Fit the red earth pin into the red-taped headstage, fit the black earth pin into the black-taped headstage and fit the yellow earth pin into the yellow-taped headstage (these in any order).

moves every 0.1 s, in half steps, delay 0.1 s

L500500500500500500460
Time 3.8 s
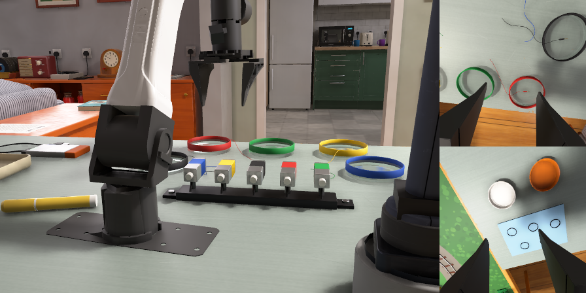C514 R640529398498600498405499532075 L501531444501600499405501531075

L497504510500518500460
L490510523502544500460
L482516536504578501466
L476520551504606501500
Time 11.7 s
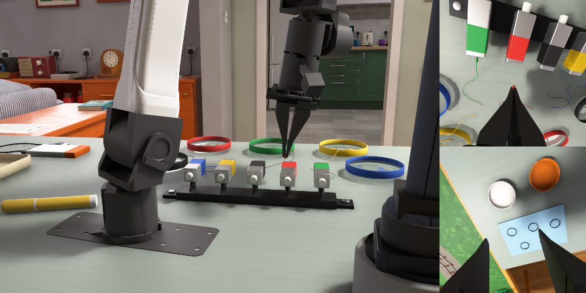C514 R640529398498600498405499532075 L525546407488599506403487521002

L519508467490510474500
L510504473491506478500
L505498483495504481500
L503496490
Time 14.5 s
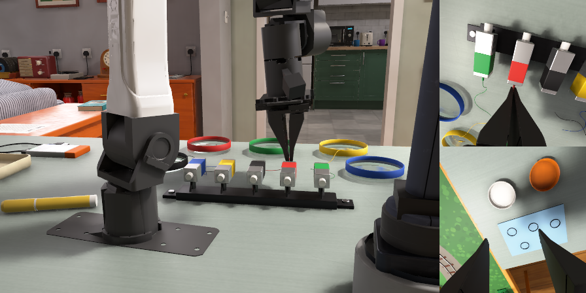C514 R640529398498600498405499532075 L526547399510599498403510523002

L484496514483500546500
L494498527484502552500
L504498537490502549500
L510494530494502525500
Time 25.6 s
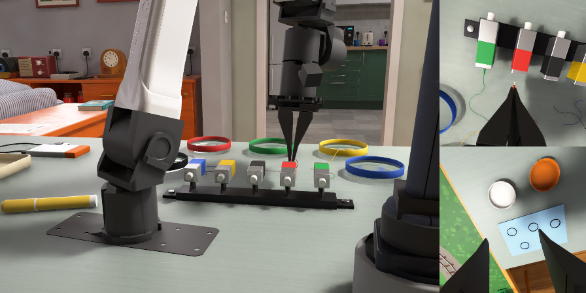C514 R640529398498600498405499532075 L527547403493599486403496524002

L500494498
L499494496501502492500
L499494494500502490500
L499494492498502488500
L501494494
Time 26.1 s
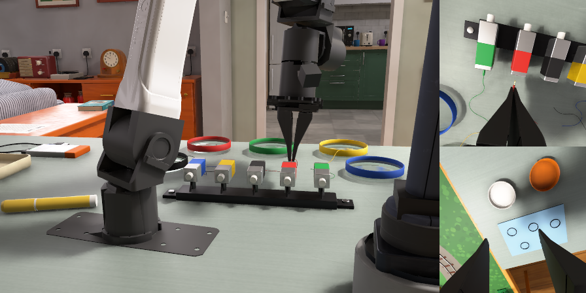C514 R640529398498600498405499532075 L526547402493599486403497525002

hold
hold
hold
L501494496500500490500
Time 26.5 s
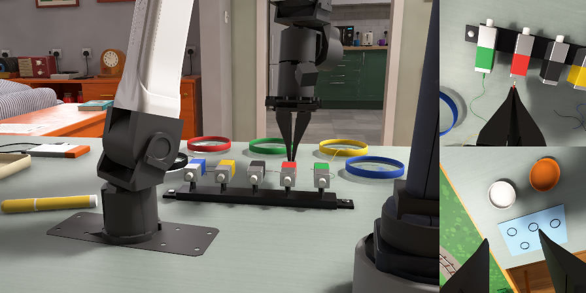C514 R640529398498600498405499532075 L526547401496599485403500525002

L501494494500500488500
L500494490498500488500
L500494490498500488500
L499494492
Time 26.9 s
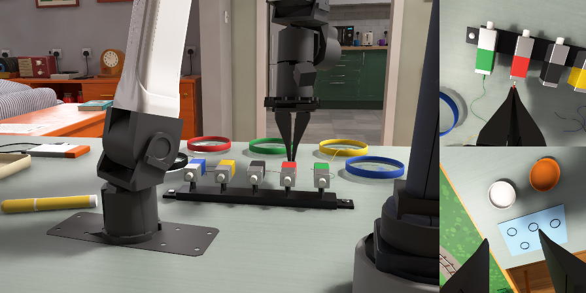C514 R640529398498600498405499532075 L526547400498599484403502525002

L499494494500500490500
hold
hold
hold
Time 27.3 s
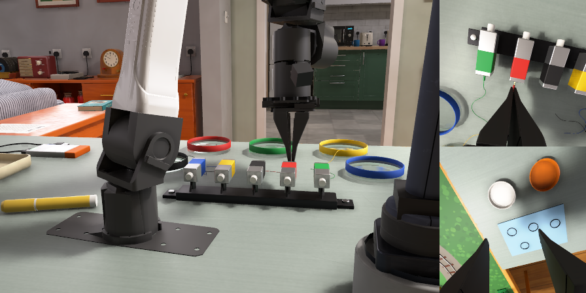C514 R640529398498600498405499532075 L526547400501599484403505524002

L497496495499502496500
hold
L493494493498502498500
L494494487
L493494481496500499500
hold
L491494480
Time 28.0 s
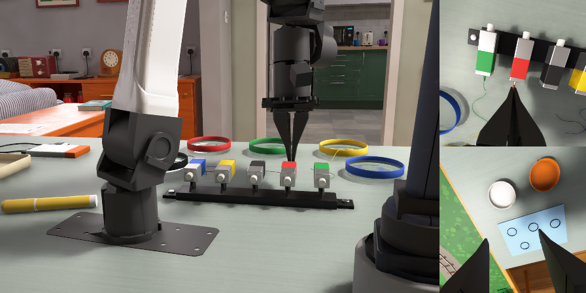C514 R640529398498600498405499532075 L526547400502599485403505525002

hold
hold
L490498488494498511500
L489500492493498521500
L494502499495498519500
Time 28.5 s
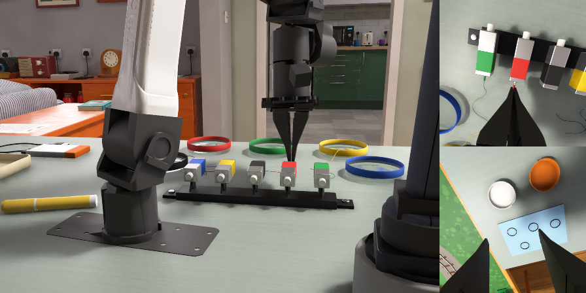C514 R640529398498600498405499532075 L526547400502599485403506525002

L499504506498500516500
L501500504500502502500
L502496500501502492500
L501494496500502488500
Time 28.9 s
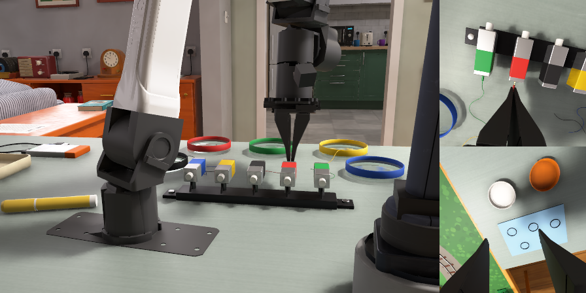C514 R640529398498600498405499532075 L526547400496599483403501525002

L499494494500500486500
L497494491
hold
L497494491497502493500
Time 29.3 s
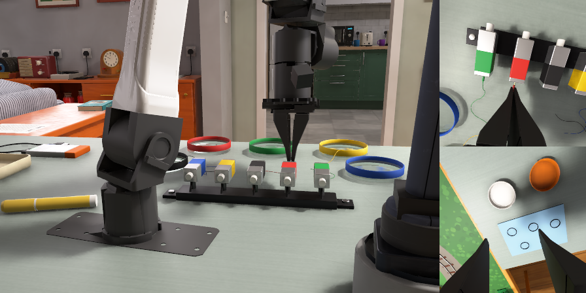C514 R640529398498600498405499532075 L526547400501599485403504524002

hold
hold
L493492479491502495500
L487490466484502496500
L480488448476500496500
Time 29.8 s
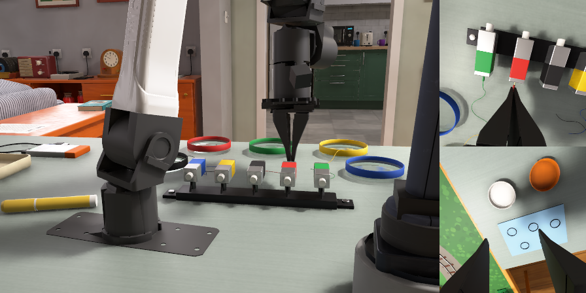C514 R640529398498600498405499532075 L526547400502599485403506525002

L472486431470500499500
L464484418463500504500
L457482408458500508500
L455480408458502512500
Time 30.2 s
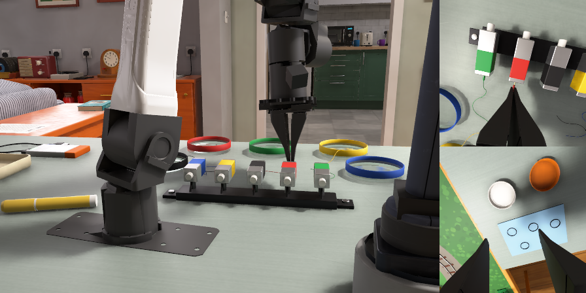C514 R640529398498600498405499532075 L526547399506599484403509524002

L455478408
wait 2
L465486440468502513500
L472494469477500515500
L481498495490500523500
L487502516503500535500
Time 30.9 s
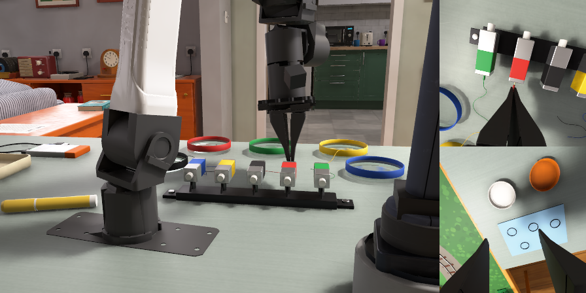C514 R640529398498600498405499532075 L526547399506598483403510523002

L494504525508502540500
L505504531513504536500
L510500524511504518500
L506496511506502501500
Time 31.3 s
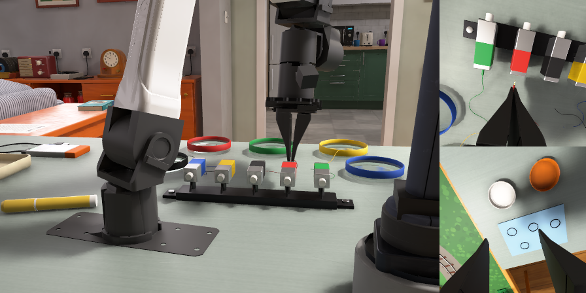C514 R640529398498600498405499532075 L527548403492599487404496526002

L498494498501500492500
L495494491498498490500
L496494487498500488500
L496492487498500488500
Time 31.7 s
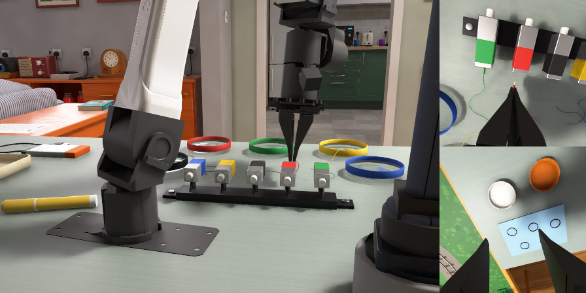C514 R640529398498600498405499532075 L527548402493599487403497525002

L499492494500500488500
L501494496
hold
hold
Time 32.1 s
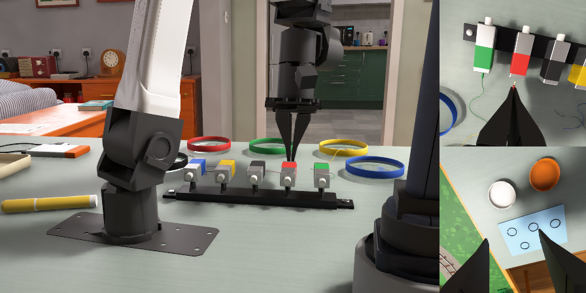C514 R640529398498600498405499532075 L526548401496599486403499525002

L502496498500500490500
L501498496498500488500
L499496496496500487500
L499494496498500488500
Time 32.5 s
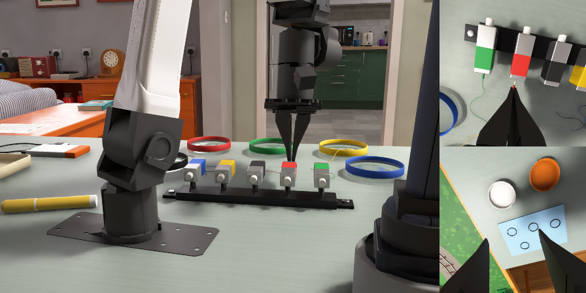C514 R640529398498600498405499532075 L526548401498599485403502525002

L501494496
L501494494500500490500
L501494494
L501494496499500492500
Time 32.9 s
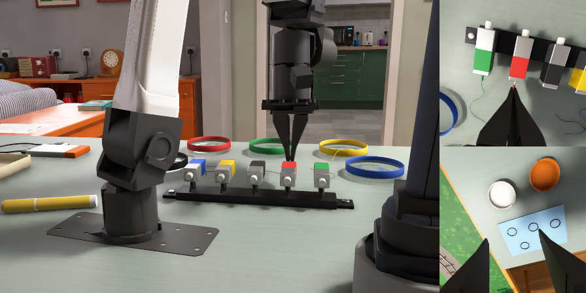C514 R640529398498600498405499532075 L526548400500599484403504524002

L501496496
hold
hold
L496492483493500493500
L491490468487502492500
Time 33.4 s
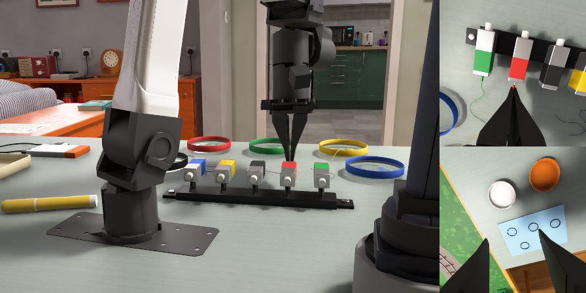C514 R640529398498600498405499532075 L526548400501599484403505524002

L485486453481502495500
L477482440474502498500
L471480427467502501500
L464478418463500504500
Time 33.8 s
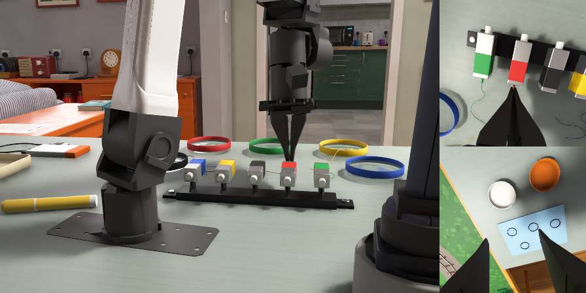C514 R640529398498600498405499532075 L526548399504598482403508524002

L464478420465500507500
L461478423
hold
hold
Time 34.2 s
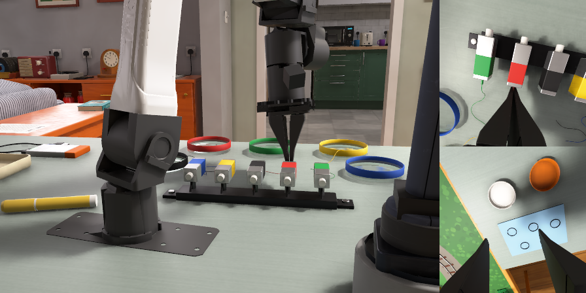C514 R640529398498600498405499532075 L526548398506598482403511524002

L472484443474502508500
L483492463483502505500
L494496485494500501500
L504500503502500498500
L508502513507500497500
L511502520509500495500
L513502520
L511502518509500495500
hold
hold
L509500509505500497500
L506500503502500498513
L504500501500500498500
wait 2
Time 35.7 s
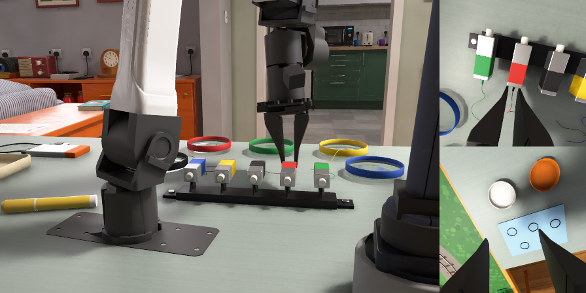C514 R640529398498600498405499532075 L526548398507598483403511524015

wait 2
L495480509498506502500
L489464519497512506500
L502452539502532502500
L521452560508552499500
L540466581515576496500
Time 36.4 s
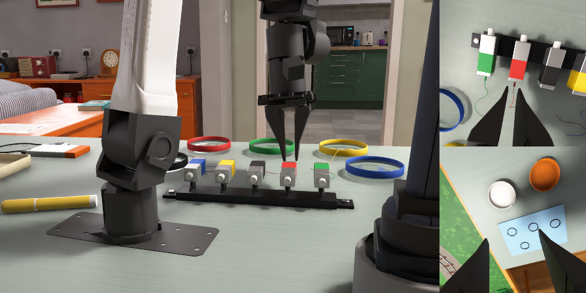C514 R640529398498600498405499532075 L526544400506598483404511527015

L554482597519596495500
L566492609523608493500
L574498613525616494500
L580504613527618496500
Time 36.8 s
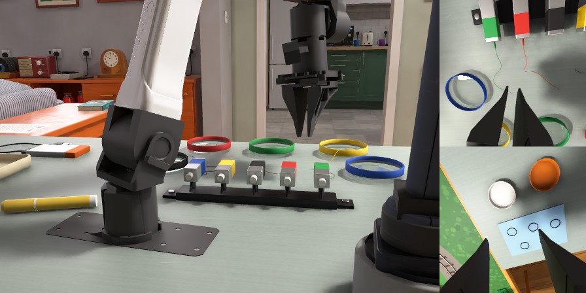C514 R640529398498600498405499532075 L535539414507599490419511558015

L582508610527616498500
L580510599526606500500
L570510586524592504500
L554512571519578507500
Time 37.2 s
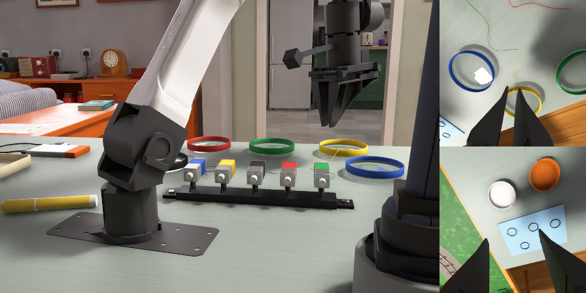C514 R640529398498600498405499532075 L550539431510599502457503590015

L542514559515566508500
L533518550510560512500
L526526540508554513500
L524540530502542514500
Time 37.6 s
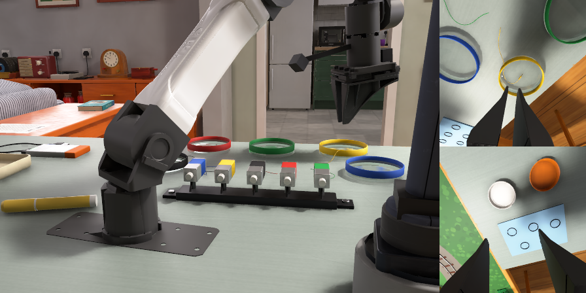C514 R640529398498600498405499532075 L559539441513599508488493599015

L520550517
L515544510498518510500
L508528503501512506500
L502512500502508502500
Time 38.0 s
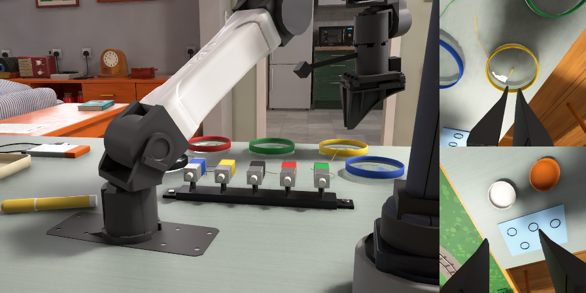C514 R640529398498600498405499532075 L563544446511599509503491600015

hold
hold
L506496501504504499500
hold
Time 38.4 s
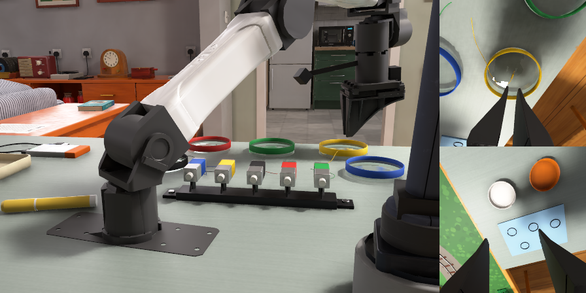C514 R640529398498600498405499532075 L563546446510599508505492600015

L506494501504504499500
L500510498499508504500
L497528493497514510500
L495538493494518513500
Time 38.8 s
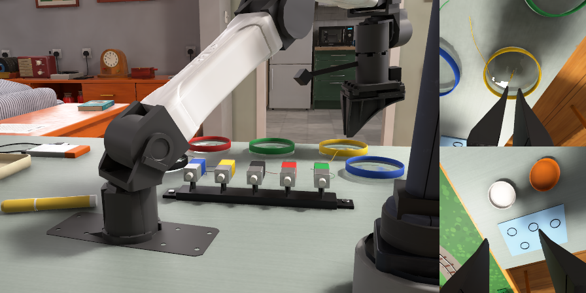C514 R640529398498600498405499532075 L563547446510599508506492599015

L497544493494520515500
L499548494494518515500
L501542494
L501532494497512510500
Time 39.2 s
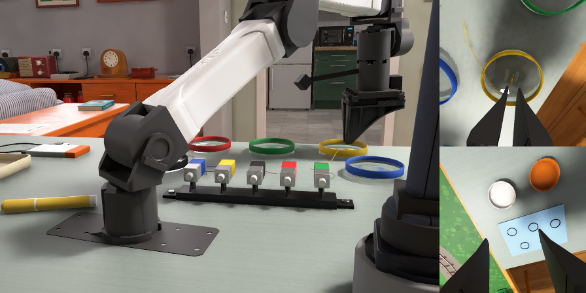C514 R640529398498600498405499532075 L563551446506600505512495599015

L503522496497510508500
hold
hold
hold
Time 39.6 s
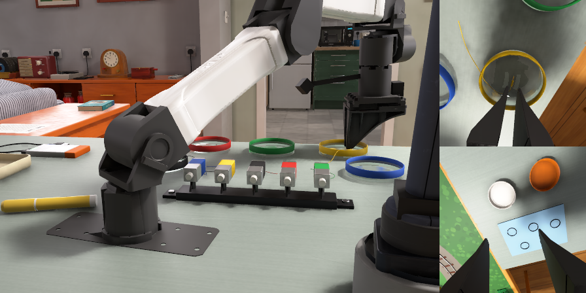C514 R640529398498600498405499532075 L563552446505600504515495599015

L497514493
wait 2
L497516493499506506500
L495520493497508508500
L495522495497510510500
L495524495
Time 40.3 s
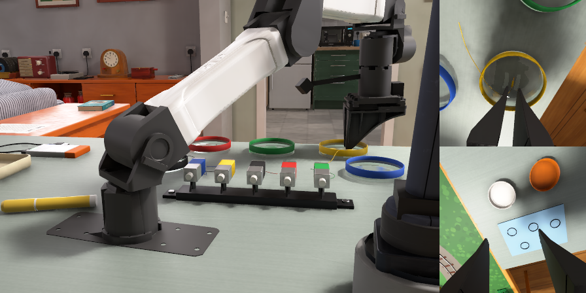C514 R640529398498600498405499532075 L563553446504600504516496599015

L495530493495508509500
L497532491
hold
L499524492
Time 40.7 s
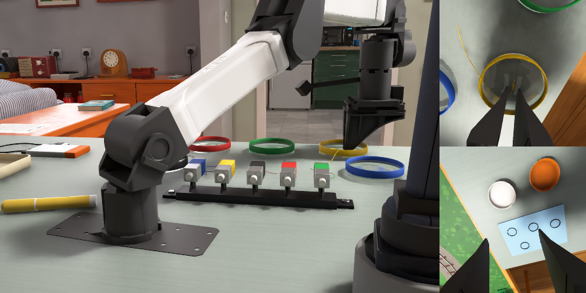C514 R640529398498600498405499532075 L562554446503600502517497598015

hold
hold
L499522494497506506485
hold
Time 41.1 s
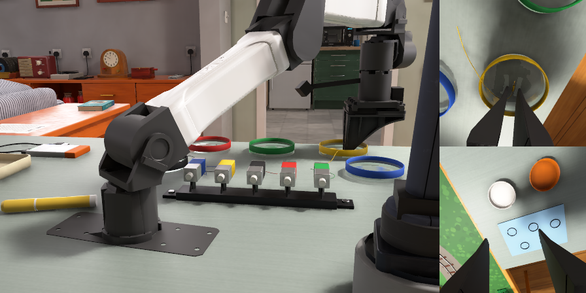C514 R640529398498600498405499532075 L562554446502600502518497598015

hold
L499522494497504506500
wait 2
L508482501507500495500
L509442507514494486500
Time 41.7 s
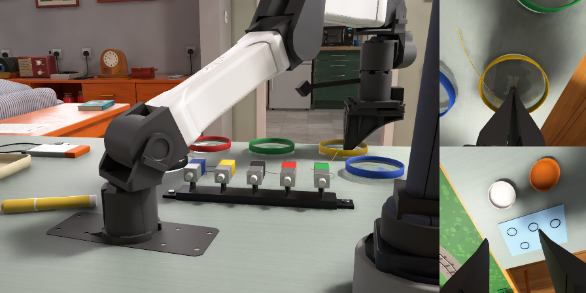C514 R640529398498600498405499532075 L562554446502600502518498598001

L488412510519474483500
L458390508521452481500
L429392499519426483500
L401416487514404490500
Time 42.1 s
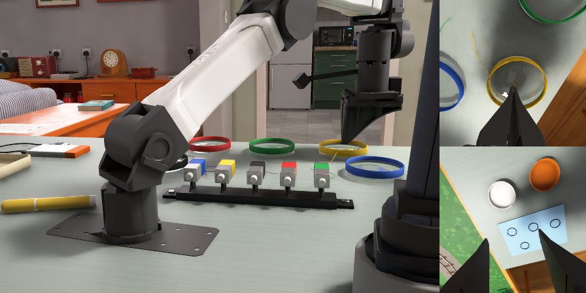C514 R640529398498600498405499532075 L559547444505600506509493599001

L376448475507388497500
L366476463502380502500
L362492448499376506500
L363494441501376506500
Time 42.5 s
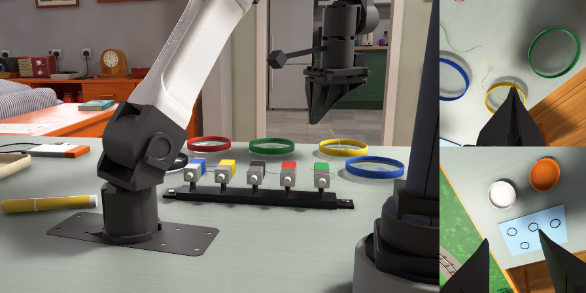C514 R640529398498600498405499532075 L541539440500600509464492593001

L371494432507376507500
L378496427509380507500
L391502420511390508500
L405512423509402507500
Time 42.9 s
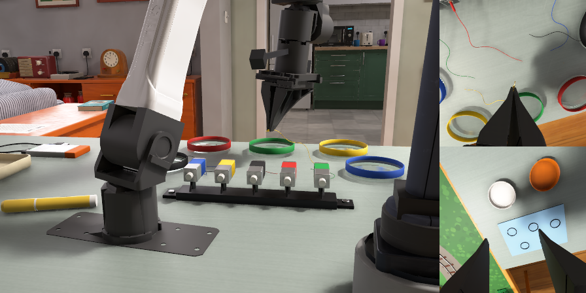C514 R640529398498600498405499532075 L519540428490599504421490561001

L427520434510420503500
L448526445508438499500
L469530453507458493500
L486530457504474484500
